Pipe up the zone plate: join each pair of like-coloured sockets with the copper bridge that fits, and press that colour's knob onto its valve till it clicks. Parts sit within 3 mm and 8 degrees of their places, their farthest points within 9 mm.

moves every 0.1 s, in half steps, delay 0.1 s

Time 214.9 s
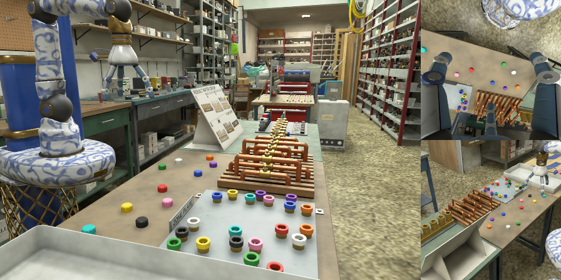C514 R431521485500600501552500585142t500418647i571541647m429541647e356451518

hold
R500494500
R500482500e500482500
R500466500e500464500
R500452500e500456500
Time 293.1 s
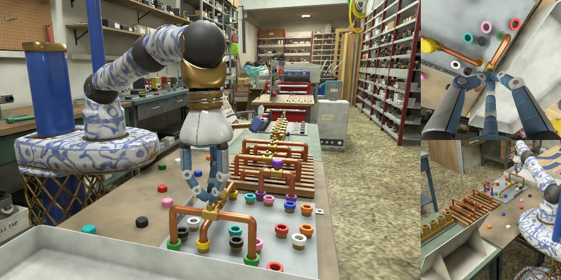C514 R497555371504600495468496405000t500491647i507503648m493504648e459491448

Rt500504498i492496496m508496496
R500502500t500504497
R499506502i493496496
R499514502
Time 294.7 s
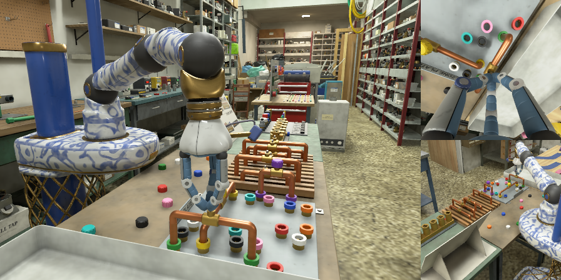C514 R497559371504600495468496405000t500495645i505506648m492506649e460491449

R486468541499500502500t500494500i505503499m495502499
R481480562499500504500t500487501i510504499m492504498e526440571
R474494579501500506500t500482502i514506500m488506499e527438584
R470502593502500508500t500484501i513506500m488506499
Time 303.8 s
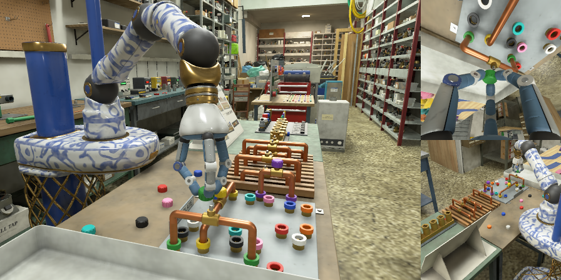C514 R496554371505596473595486471021t500480646i514509645m483509646e458471459

hold
R502500501
hold
hold
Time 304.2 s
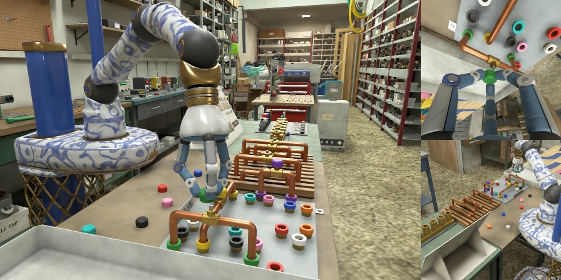C514 R496554371506596473595486471021t500480646i514509645m483508646e457471459

hold
R502500501497500501500
R503500502494500501500
R505504503491500503500
R507506505487500505500
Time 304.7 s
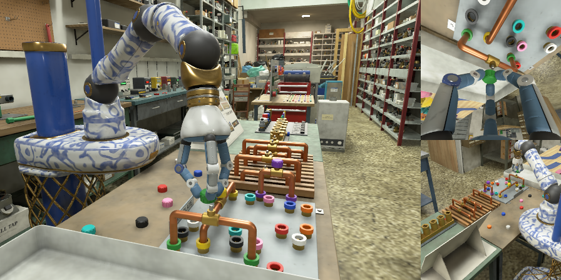C514 R497554371506595471595486471021t500480646i514509645m483508646e458471460

R508510506484500509500
R508510506485500507500
R505510503488500504500
R504510501492500502500
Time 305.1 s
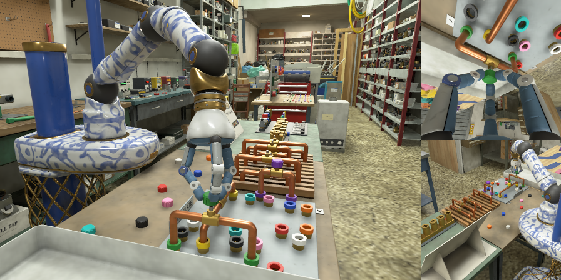C514 R498556372501592460596487473021t500480646i514509645m483508646e463471466

R502510501
R500512500
R500512500
R500512500t500511495m512492493
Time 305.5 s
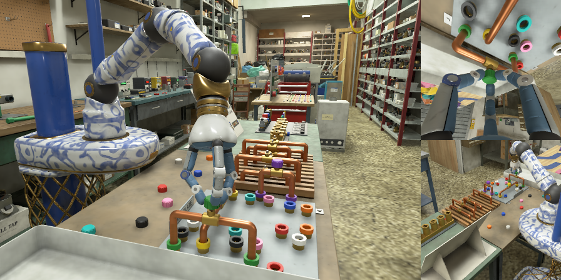C514 R498558372501591458596487473021t500480646i514509645m483508646e464472467

Rt500513494i489492494m515491492
Rt500514493i488491493m517489490
Ri487490493m518488490
hold
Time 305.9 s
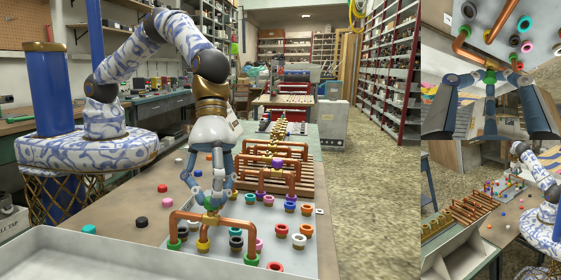C514 R498558372500591458596487474021t500481645i513509645m482509646e464472467

Rm518488489
R498504499501500496500
R497498498500500493500
R497500498499500494500
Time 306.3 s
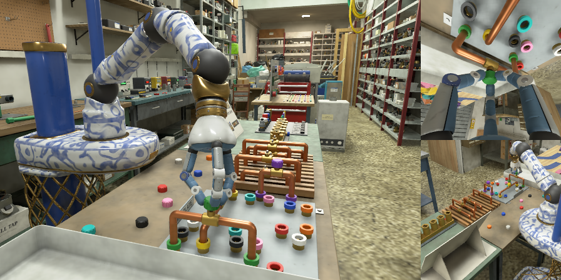C514 R498559372502591458595485473021t500481645i513509646m483509646e463471467

R498502499499500497500t500509497i492493496m512492494
R500506500
R501506498i492493495
Rt500510496m510493495
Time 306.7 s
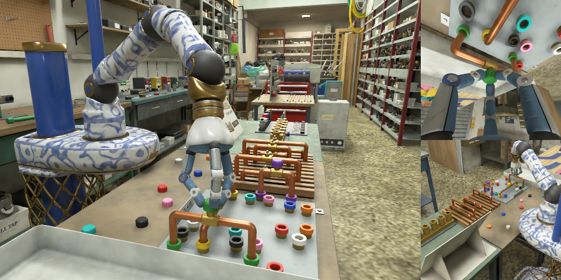C514 R498559372504590457595484474021t500480646i514509646m484508646e462470466

Rt500512495i489492494m512492494
Rt500513494i488491493m514491492
Rt500515493i486490492m516490491
Rt500511495i490493494m512492494
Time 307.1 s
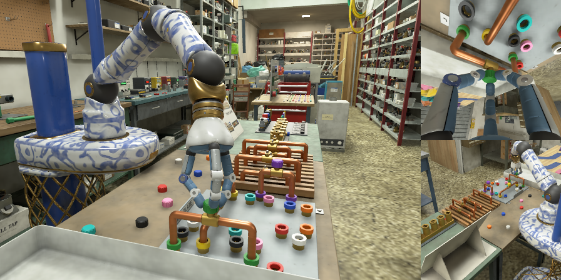C514 R498559371504590457595484474020t500480646i514508646m484508646e462470466

R500502500t500504498i496497498m504497498
R498502499t500499500i501500500m499500500
Rt500499500i501501500m499501500
Rt500498500i502501500m498501500
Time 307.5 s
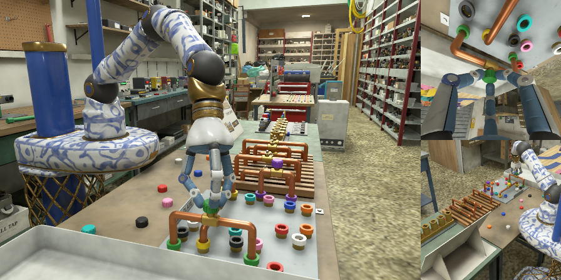C514 R498559371504590457595484474023t500479646i515509646m483509646e462470466

Rt500498500i502501500m498501500
R500502500t500495500i506503500m495503500
Ri506503500m495504500
Rt500498501
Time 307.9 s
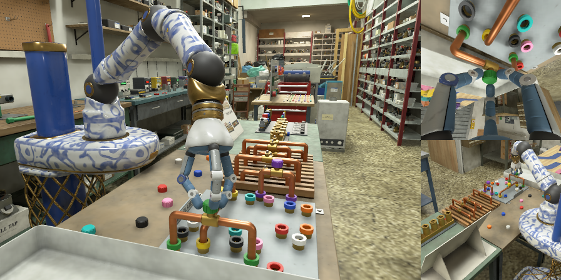C514 R498560371504590457595484474033t500474646i520512646m478511646e462470466

Ri503501501m499502501
R499496502t500501501i499499501m502500501
R500484507t500505500i497498501m503498501
R498472510503500499500t500506500i496497500m504497500
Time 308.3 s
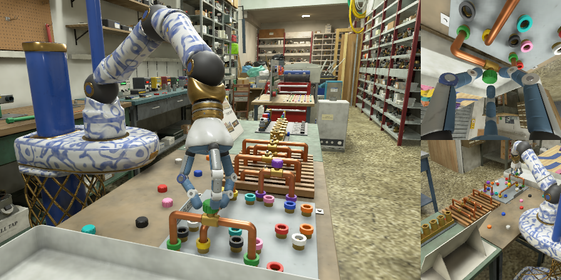C514 R498559372504590457595484474035t500474647i522512647m478513647e462470466

R498472499516500501500t500506500i495497500m505497500
R499480484529500503500t500506500i495497500m505497500
R499492477535500505500t500506500i495497500m505497500
R498496482535500502500t500506500i495497500m505497500
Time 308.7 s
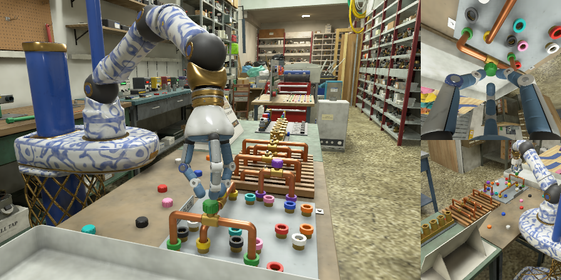C514 R498554371502596471595489471021t500482647i516509647m483509647e460471462

R497498491523500502500t500506500i495497500m505497500
Rt500506500i495497500m505497500
Rt500506499i494497499m506497499
Rt500506499i494497499m506497499
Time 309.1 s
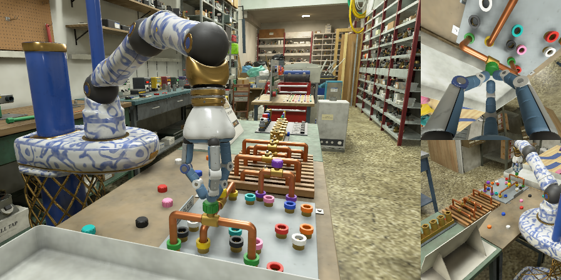C514 R497554370501599484595494470005t500491647i509505647m490506647e457481451

Rt500505500i495497500m505497500
Ri496497500m504497500
Rt500503499i496497498m504498498
Rt500506497i493496496m507496496
R500500500i493496496
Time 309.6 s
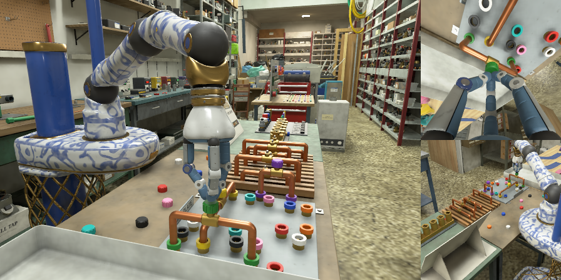C514 R497554370501599484595494470000t500494647i506504648m493504647e457481451

hold
R501504503
R502510504
R501514503
R500516500
R498522499t500510495i488492493m512492493
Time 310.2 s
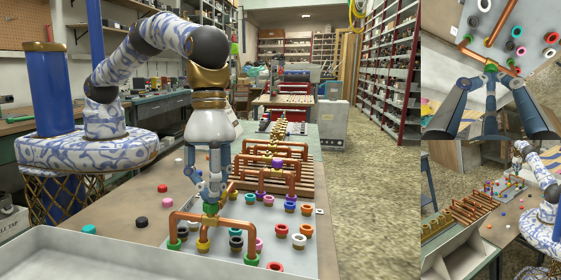C514 R498556370502599484595494470000t500494647i506504647m493504647e457481451

R498530496t500521487i474484480m526485480
Rt500530477i465478464m536479464
R499528497t500530477i464477463m536478463
hold
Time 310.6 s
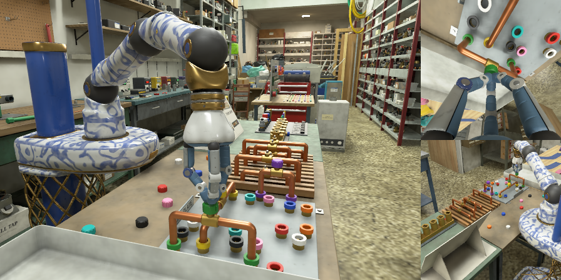C514 R497556370502599483595493470000t500496646i504505646m494504647e457481451

Ri465477464
hold
R501520498
R502514504i466478465m535479464
R505500511502496501500t500516487i477484478m525485477
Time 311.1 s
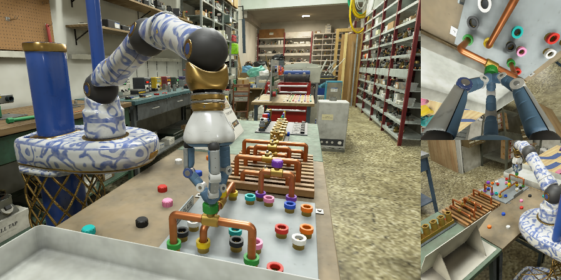C514 R497556371502599484595493470000t500496646i504505646m494504647e457481451

R507486517500494500500t500492498i502499495m500500494
R513476531501490503500t500474501i521510500m480511500
R519472547502484504500t500475502i523513502m478513502
R527480567504476505500
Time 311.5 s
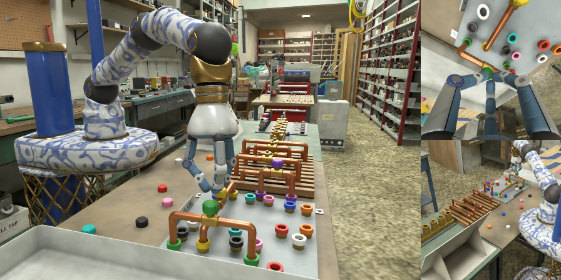C514 R500553376501599484597495476020t500479646i514508645m485508645e458477454

R533486586504470508500t500493500
R541490599503468509500m497502500
R543496603505466511500e518472561
R542500604505464511500
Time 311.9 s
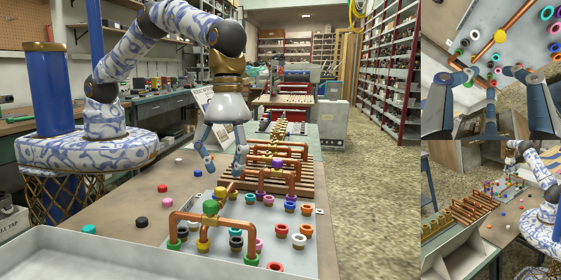C514 R508550397499599487600501501049t500468646i528516647m472516647e461467468

R542502604505464511500
R542504604503464509500
R543504603502464511500
R544506606502464511500
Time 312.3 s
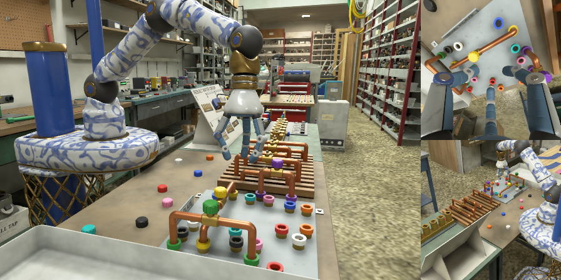C514 R518551419495599488596508528049t500468646i528516647m472516647e463463480

R544506606500464510500
R542504604500464510500
R542504604498464510500
R542506604498466510500e518508554
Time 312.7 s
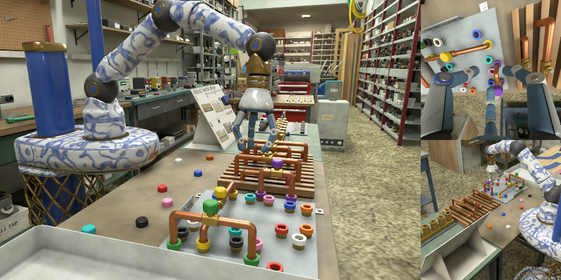C514 R526552439491599486585515550049t500468646i528516647m472516647e465462488

R544506606498466510500e520514555
R544504606498464510500
R542504604496464509500
R542506604494464508500
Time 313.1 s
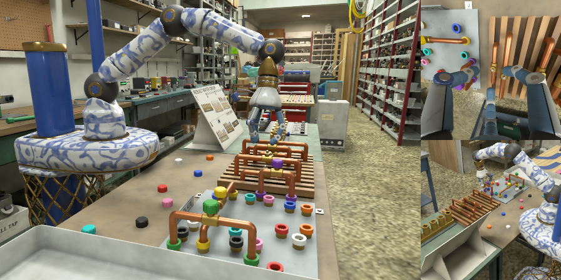C514 R535553462488597481568522570049t500468646i528516647m472516647e469464499

R544510606494464508500
R542512604494464508500
R542514602495466507500
R537518591495470507500
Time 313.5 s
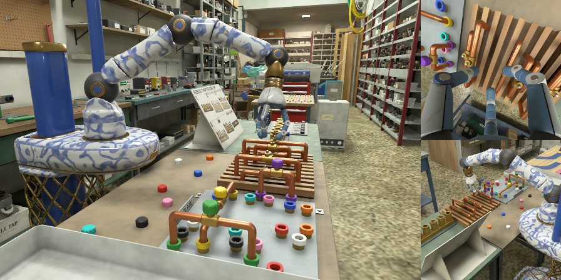C514 R544555484488596473545529584049t500468646i528516647m472516647e473470510

R531522578494474505500
R521520554496480502500
R512516532499488502500
R505508513
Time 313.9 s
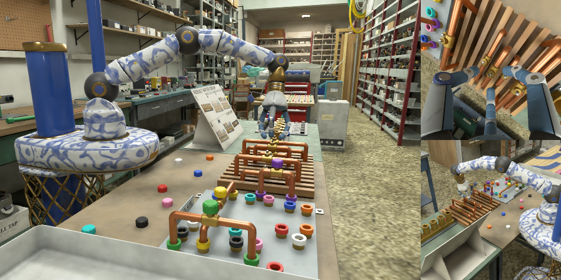C514 R550559499490594468528534590049t500468646i528516647m472516647e478479518

hold
hold
hold
hold
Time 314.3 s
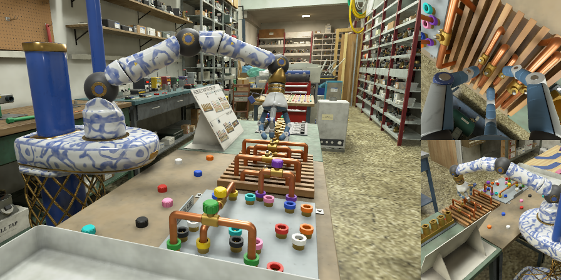C514 R551560500490594468528533590049t500468646i528516647m472516647e478479518

R500500500
hold
hold
hold
hold
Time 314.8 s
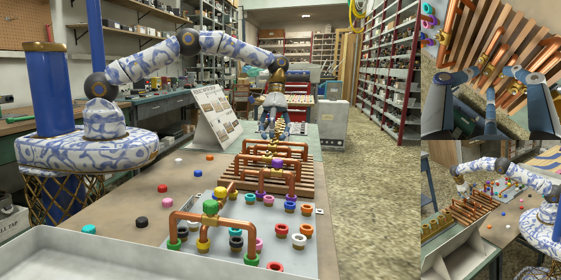C514 R551560500490594468528533590049t500468646i528516647m472516647e478479518

hold
R500500500
R501510498
R503522499
R503534499
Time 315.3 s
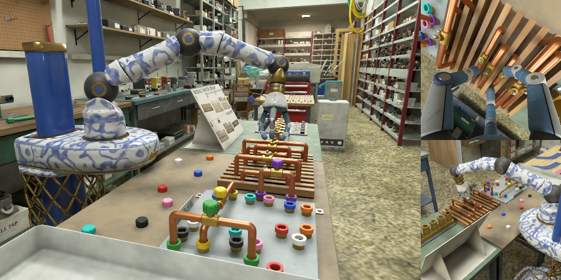C514 R551561499490594468528533590049t500468646i528516647m472516647e478480518

R502540501
R502534504
R503522507
R501510506
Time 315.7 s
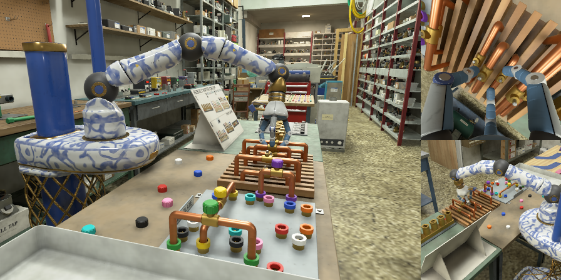C514 R551568500489594468528533590049t500468646i528516647m472516647e480483519

hold
hold
Rt500505500i496497500m505498500
hold
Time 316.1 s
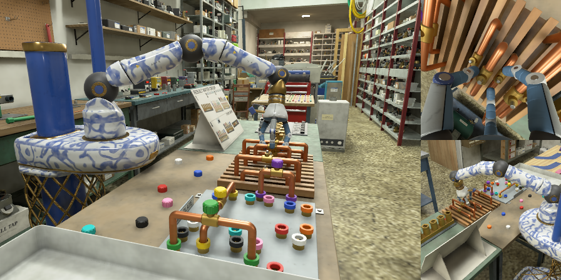C514 R551570501490594468528533590049t500468646i528516647m472516647e480484519

Rt500499500i495497500m505497500
Rt500499500i495497500m504497500
Rt500499500i495497500m504497500
Ri495497500m505497500
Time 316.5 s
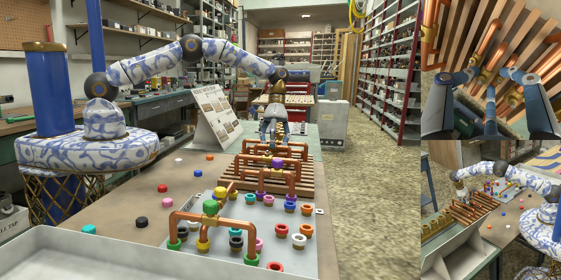C514 R551570501490594468528533590038t500468647i521512647m479512647e480484519

Ri495497500m505497500
Ri495497500m505497500
Ri495497500m505497500
Ri495497500m505497500
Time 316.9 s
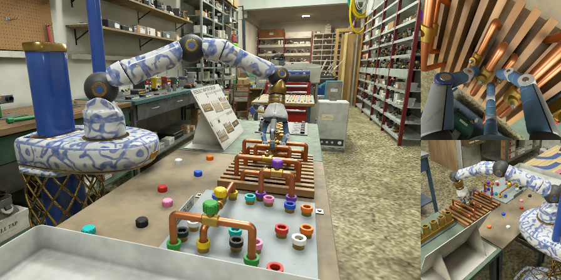C514 R551570500490594468528533590029t500468647i515509647m485509647e480484519

Ri495497500m505497500
Ri495497500m505497500
Ri495497500m505497500
Ri495497500m505497500
